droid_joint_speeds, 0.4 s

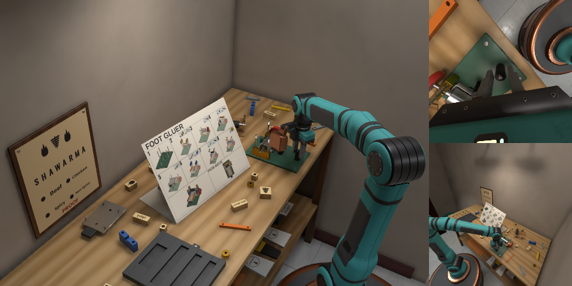R joints 45 -11 121 0 71 -105, 385 -327 48, -1 -1 -100, -87 50 0, 32. Base. Camera -43 1081 1110, 41 -70 -58, -86 -51 2

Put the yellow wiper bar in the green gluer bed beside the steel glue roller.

[0.01, -0.02, -0.14, 0.00, 0.16, -0.02, 0.71, 0.000, 0.000, 0.000]
